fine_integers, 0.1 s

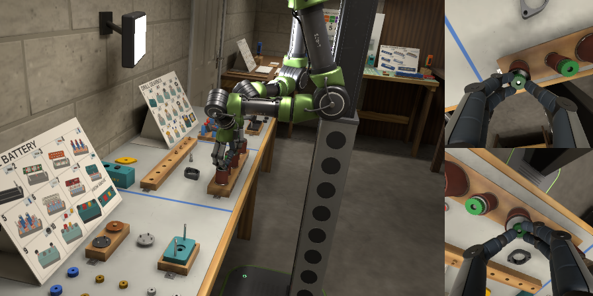R 241 9 110, -2 1 -100, -62 79 2, 7, tips 0 -12 141, 12 12 145, -12 13 146. L 237 171 104, 1 3 -100, -39 -92 -3, 13, tips 0 17 144, 12 -16 147, -12 -11 145. Base. Camera -20 1394 648, 20 -91 -36, -97 -24 8
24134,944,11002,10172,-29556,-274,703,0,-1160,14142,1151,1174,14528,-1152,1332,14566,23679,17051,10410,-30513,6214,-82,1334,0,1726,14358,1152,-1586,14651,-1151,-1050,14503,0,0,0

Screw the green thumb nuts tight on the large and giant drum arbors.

24293,1089,10797,10085,-29720,-273,2742,0,-2360,14542,1152,2274,14628,-1151,2232,14666,23964,17010,10504,-30682,5403,-165,1644,0,1926,14358,1152,-1886,14651,-1152,-1250,14503,-10,-12,0
